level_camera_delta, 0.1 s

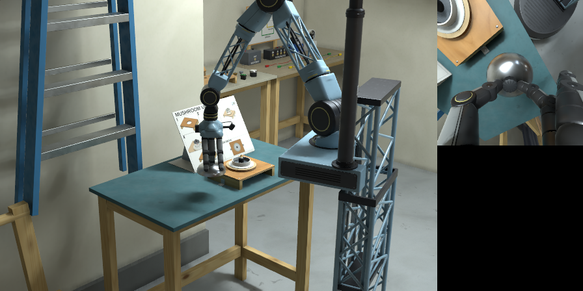R -34 964 2503, 0 100 0, 12 0 -99, 25, tips 0 -26 175, 30 105 172, 0 23 177, -30 95 176. Camera 1989, 0 34 94, 100 0 0

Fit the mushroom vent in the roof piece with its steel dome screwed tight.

R530486544500488500486t500511497i500503497m500483494r500500500
